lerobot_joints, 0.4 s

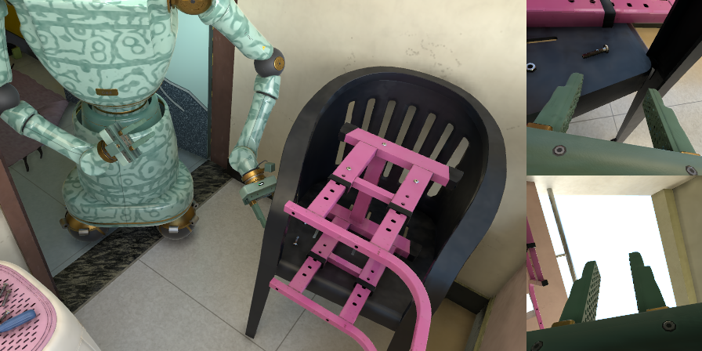R joints 25 12 -72 76 -21 75 61, 306 114 682, 15 75 64, -42 -54 73, 30. L joints 5 49 -39 85 -43 -56 -36, 436 470 456, 78 40 -47, 46 -89 1, 60. Torso joints 124. Camera 1250 246 1389, -72 15 -67, 12 99 10
{"right_j1.pos": 25.4, "right_j2.pos": 11.6, "right_j3.pos": -72.4, "right_j4.pos": 76.2, "right_j5.pos": -20.5, "right_j6.pos": 75.2, "right_j7.pos": 60.9, "right_grip.pos": 27, "left_j1.pos": 4.8, "left_j2.pos": 48.5, "left_j3.pos": -39.1, "left_j4.pos": 84.5, "left_j5.pos": -42.7, "left_j6.pos": -55.6, "left_j7.pos": -35.9, "left_grip.pos": 55, "t1.pos": 124.1}

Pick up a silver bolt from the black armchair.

{"right_j1.pos": 30.5, "right_j2.pos": 10.7, "right_j3.pos": -72.2, "right_j4.pos": 66.5, "right_j5.pos": -37.5, "right_j6.pos": 69.9, "right_j7.pos": 35.9, "right_grip.pos": 27, "left_j1.pos": 4.8, "left_j2.pos": 48.5, "left_j3.pos": -39.1, "left_j4.pos": 84.5, "left_j5.pos": -42.7, "left_j6.pos": -55.6, "left_j7.pos": -35.9, "left_grip.pos": 55, "t1.pos": 124.1}
